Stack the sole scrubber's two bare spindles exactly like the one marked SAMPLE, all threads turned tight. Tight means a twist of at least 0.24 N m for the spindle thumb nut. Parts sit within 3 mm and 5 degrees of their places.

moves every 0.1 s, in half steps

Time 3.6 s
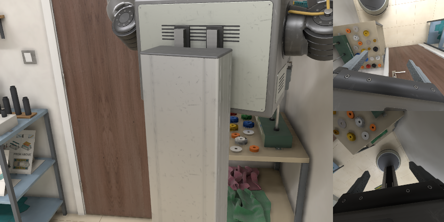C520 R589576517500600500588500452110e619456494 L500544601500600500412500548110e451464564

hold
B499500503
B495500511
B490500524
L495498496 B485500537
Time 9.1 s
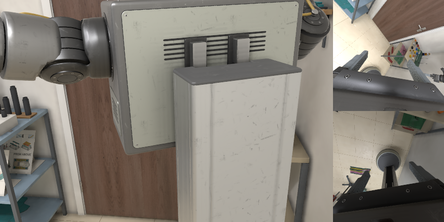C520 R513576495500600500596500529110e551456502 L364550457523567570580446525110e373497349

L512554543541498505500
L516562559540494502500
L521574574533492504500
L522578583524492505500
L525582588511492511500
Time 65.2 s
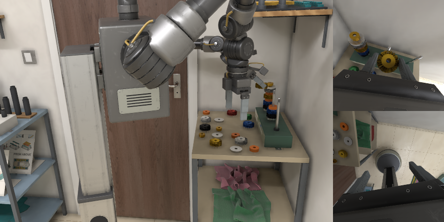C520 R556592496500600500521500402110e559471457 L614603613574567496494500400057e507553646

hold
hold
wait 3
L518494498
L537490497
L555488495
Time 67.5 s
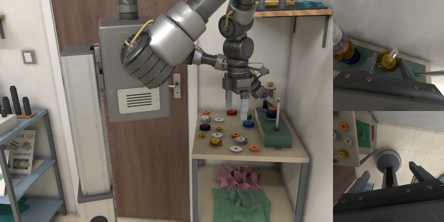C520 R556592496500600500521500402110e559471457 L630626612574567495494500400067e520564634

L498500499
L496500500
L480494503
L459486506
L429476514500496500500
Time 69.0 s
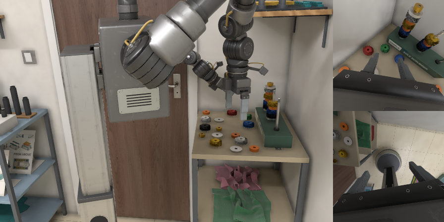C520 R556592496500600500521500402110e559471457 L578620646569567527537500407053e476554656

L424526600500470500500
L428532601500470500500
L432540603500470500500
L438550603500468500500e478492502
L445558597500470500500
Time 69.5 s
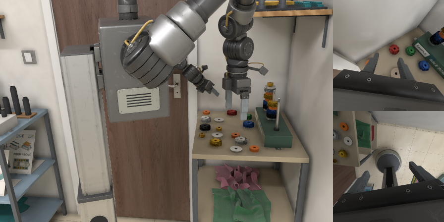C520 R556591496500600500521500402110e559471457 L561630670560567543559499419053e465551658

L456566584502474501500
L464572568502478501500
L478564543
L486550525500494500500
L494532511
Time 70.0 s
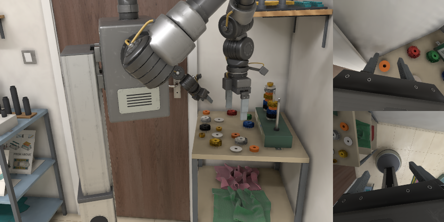C520 R556592496500600500521500402110e559471457 L555645683554567551568500427053e466556657

L497518503
hold
hold
L500500500
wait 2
L500516500
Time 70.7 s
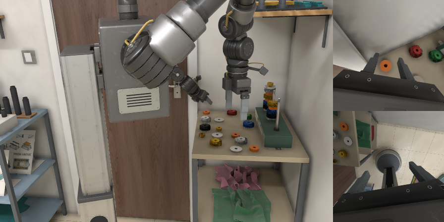C520 R556592496500600500521500402110e559471457 L554646683554567551568500427053e467557656

L501536498
L499558497
L500566500
L500556500
L500538500
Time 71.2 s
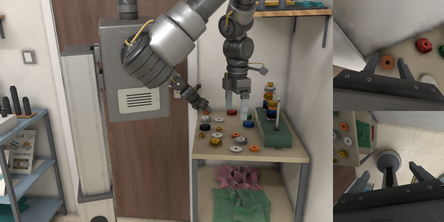C520 R556592496500600500521500402110e559471457 L555659683554567551568500427053e471565654

L498518499
hold
hold
L500498500500500500478
hold
hold
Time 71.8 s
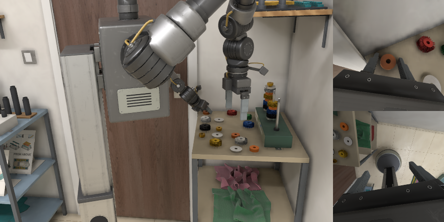C520 R556592496500600500521500402110e559471457 L554660683554567551568500427053e471567653

hold
hold
hold
L501496498
L503480497
L508458490
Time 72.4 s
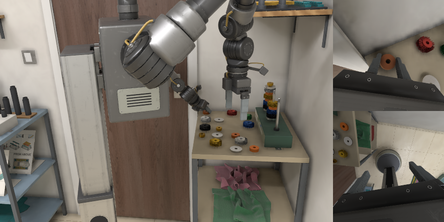C520 R556592496500600500521500402110e559471457 L555659683554567551568500427040e471566653

L519430477500502500500
L532412461500504500500
L546406447500516500500
L557410434500526500500
L567420425500534500500
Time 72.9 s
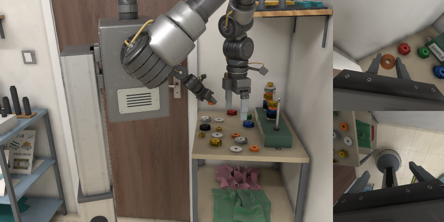C520 R556592496500600500521500402110e559471457 L561642675557567548564500423040e469557656

L571426420500534500500
L572432416500536500500
L573436412500536500500
L574440410500536500500e542492496
L575444408500534500500e551494494
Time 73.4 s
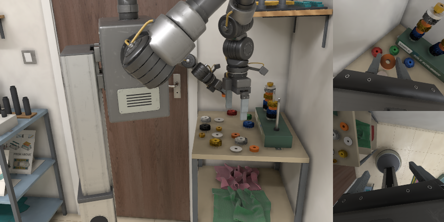C520 R556592496500600500521500402110e559471457 L580624653569567527536500407040e475554656

L576446411500534500500e557494491
L577448407497536501500
L577450409499536502500
L577452407500534500500
L579454410500532500500
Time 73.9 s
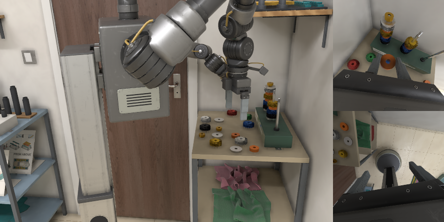C520 R556592496500600500521500402110e559471457 L598612631574567506508500400040e490554653

L578456412500528500500
L571462424500520500500
L562468438
L543480460
L524488477
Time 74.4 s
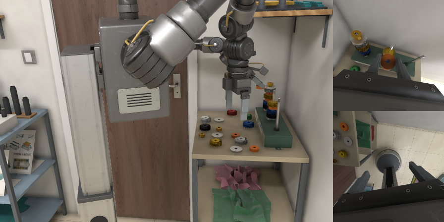C520 R556592496500600500521500402110e559471457 L614604614574567496494500400040e507553646

L508494490
hold
L500500500500502500500
hold
L500500500
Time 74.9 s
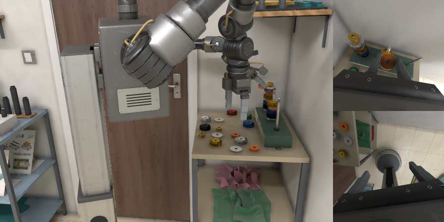C520 R556592496500600500521500402110e559471457 L616603613574567495493500400040e508553646

hold
L506496500
L522492500
L539488498
L553490494
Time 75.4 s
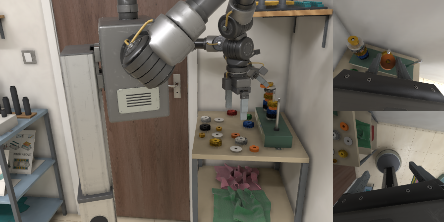C520 R556592496500600500521500402110e559471457 L619602613574567495493500400040e511552644

L558498494
L551512494
L536522496
L518524498
L506524502
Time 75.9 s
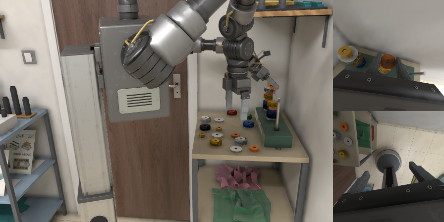C520 R556592496500600500521500402110e559471457 L630605612574567495493500400040e520554638

L500524500
L500528500
L501534498e499510497
L500544500
L498554499
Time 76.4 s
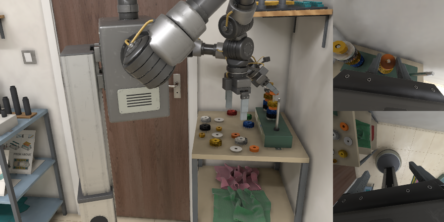C520 R556592496500600500521500402110e559471457 L630612612574567495493500400040e520557637

L498554499
L498544499
L500526500500500500512
L500512500
hold
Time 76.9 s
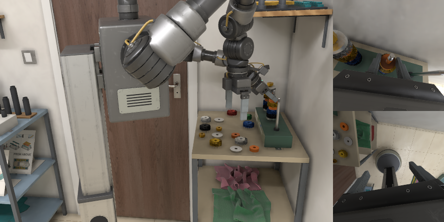C520 R556592496500600500521500402110e559471457 L630621612574567495493500400044e520561635

hold
hold
hold
L489498502
L470496506
L441498516500496500517
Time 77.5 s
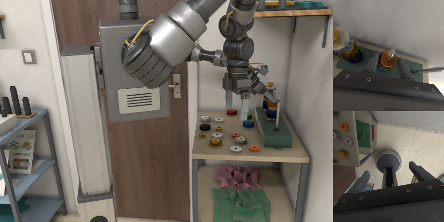C520 R556592496500600500521500402110e559471457 L626621613574567495494500400052e518561637

L412502529500494500500
L393508541500488500500
L386514549500484500500
L386520553498482499500
L392524556500480500500
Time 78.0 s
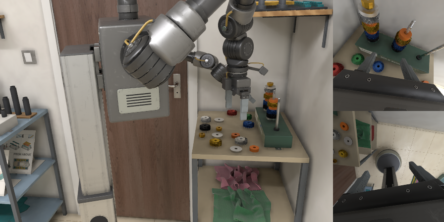C520 R556592496500600500521500402110e559471457 L604623622574567503504500400069e497561649

L390528559500480500500
L390530559500480500500
L391532562500480500500
L394534561500480500500
L396538561500478500500
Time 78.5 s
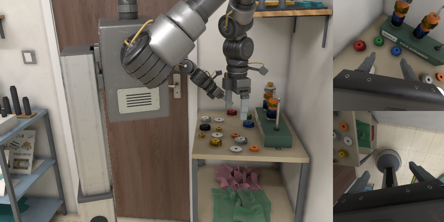C520 R556592496500600500521500402110e559471457 L575631638572567516522500402069e475558656

L395542563500478500500
L400544561500480500500
L411546556500482500500
L427546545500488500500
L449540532
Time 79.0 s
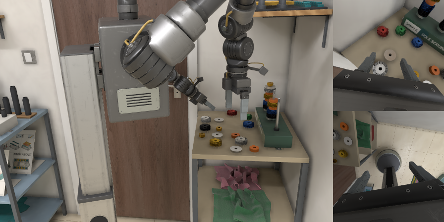C520 R556592496500600500521500402110e559471457 L554642651569567526536500407069e461555657

L468530518500498500500
L484518509
L492510504
hold
hold
hold
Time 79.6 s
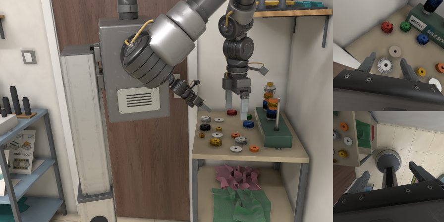C520 R556592496500600500521500402110e559471457 L551646653569567527536500407069e459556657

L500518500
L498536499
L498558499e521536491
L498564499e524542488
L500556500503500499500e521538489
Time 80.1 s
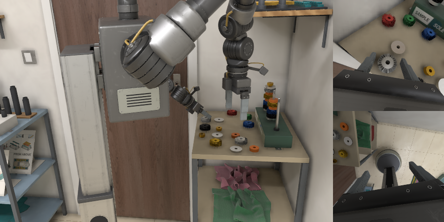C520 R556592496500600500521500402110e559471457 L551656653569567527536500407069e462561655

L498540499
L500518500
L499506497
hold
L500500500500500500478
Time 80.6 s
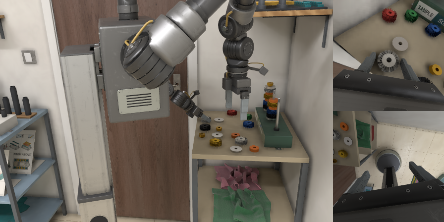C520 R556592496500600500521500402110e559471457 L550660653569567527536501407069e464565654

hold
hold
hold
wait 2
L500496500
L503480499
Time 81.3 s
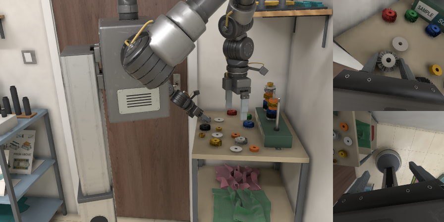C520 R556592496500600500521500402110e559472457 L550660653570567527536500407057e464565654

L508456495
L520428486500502500500
L534410477500504500500
L551402466500510500500
L566404456500516500500
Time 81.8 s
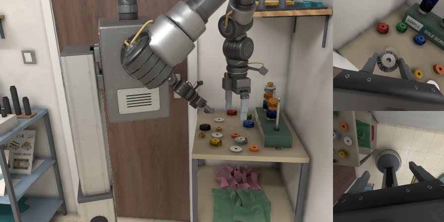C520 R556592496500600500521500402110e559472457 L556644649570566526534501406057e463557657

L575414449497520501500
L582418447499522502500
L585424444500522500500
L588430443500522500500
L591434440498522499500
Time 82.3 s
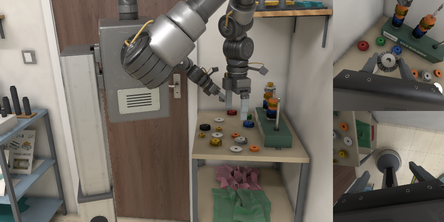C520 R556592496500600500521500402110e559472457 L575625637573567513517500401057e471554657

L593436441500520500500e579496489
L593440439500520500500
L595442440500520500500
L596446438500520500500
L595448441500518500500
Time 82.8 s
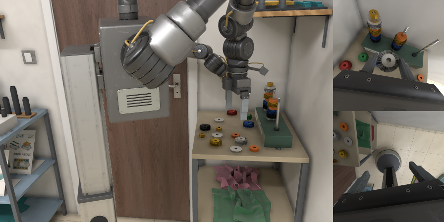C520 R556592496500600500521500402110e559471457 L598610622574567500500500400057e491554653

L585454451500512500500
L570464460500506500500
L549476471
L528486483
L511494493
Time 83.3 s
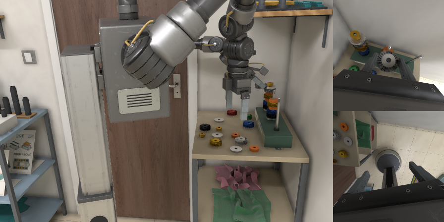C520 R556592496500600500521500402110e559471457 L614603613574567496494500400057e507553647

L503498499
hold
hold
hold
L518494498
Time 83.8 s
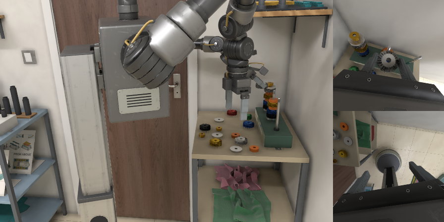C520 R556592496500600500521500402110e559471457 L614603613574567496494500400057e507553646

L537488499
L555488497
L562492495
L558508494
L546520496
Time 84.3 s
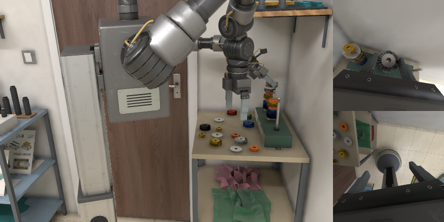C520 R556592496500600500521500402110e559471457 L627602612574567496494500400057e517552641

L526526499
L511526500
L502528501
L500534500
L501540498
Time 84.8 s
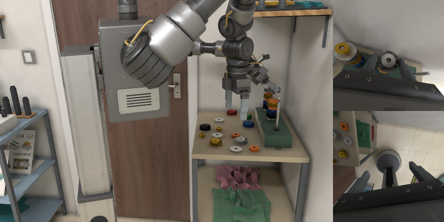C520 R556592496500600500521500402110e559471457 L629608612574567496494500400057e519556638

L500546500
L498544499
L500534500500500500511
L498520499
hold
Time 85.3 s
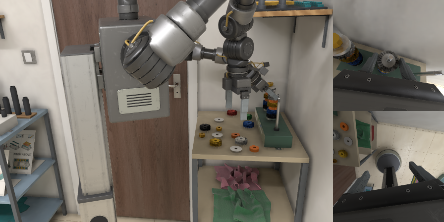C520 R556592496500600500521500402110e559471457 L629617612574567496494500400066e519560636

L498500499
L496498500
L480494501
L457486505
L427478511500498500500
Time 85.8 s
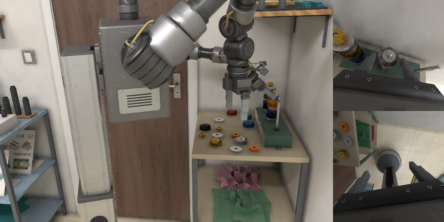C520 R556592496500600500521500402110e559471457 L624616613574567496494500400068e516560639

L403472519500494500497
L387476528500488500500
L381484539500482500500e405474554
L386494549500478500500
L388506559500476500500
